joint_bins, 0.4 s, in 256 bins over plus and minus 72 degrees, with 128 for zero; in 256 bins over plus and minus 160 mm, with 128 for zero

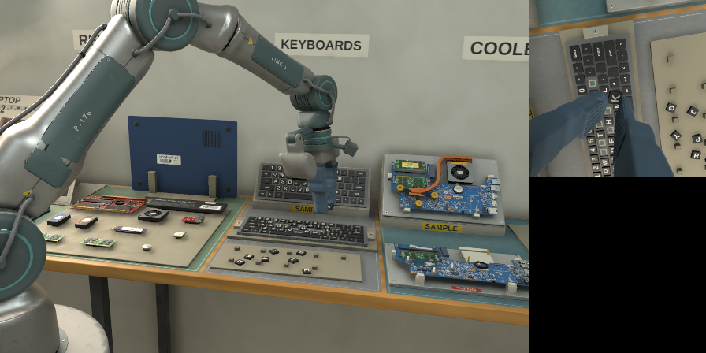R joints 13 35 82 -6 58 -102, 646 -168 78, 5 -11 -99, -100 -4 -5, 14. Torso joints 27. Base. Camera -217 -658 427, 77 58 -27, 60 -80 2

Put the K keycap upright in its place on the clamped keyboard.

122 149 100 121 163 100 33 128 128 128 128
